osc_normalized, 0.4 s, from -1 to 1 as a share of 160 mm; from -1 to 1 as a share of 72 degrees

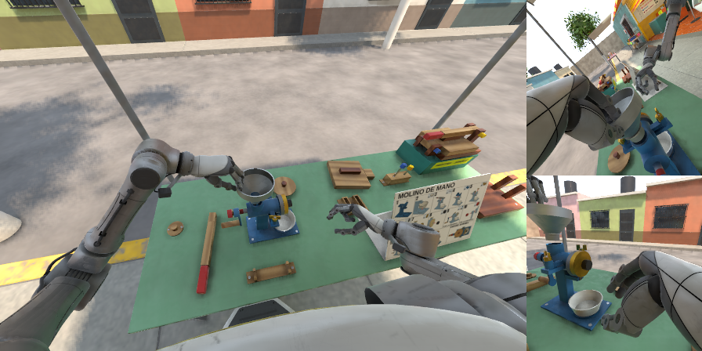R 361 -331 162, 17 67 -72, 93 13 34, 35, tips 14 25 134, 26 76 135, 7 76 135, -11 43 71. L 474 -1 325, 0 -40 -92, 0 92 -40, 0, tips 18 -44 133, 26 -58 135, 8 -56 136, -11 -46 60. Base. Head -12 49. Camera 130 -18 761, 64 -13 -75, -20 -98 0

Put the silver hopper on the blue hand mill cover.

[0.000, 0.000, 0.000, 0.000, 0.000, 0.000, 0.32, 0.000, 0.000, 0.000, 0.000, 0.000, 0.000, 0.000, 0.000, 0.000, 0.000, 0.000, 0.000, -0.028, -0.012, -0.089, -0.034, -0.056, -0.001, 1.00, 0.000, 0.000, 0.000, 0.000, 0.000, 0.000, 0.000, 0.000, 0.000, 0.000, 0.000, 0.000, 0.000, 0.000, 0.000, 0.000, 0.000]
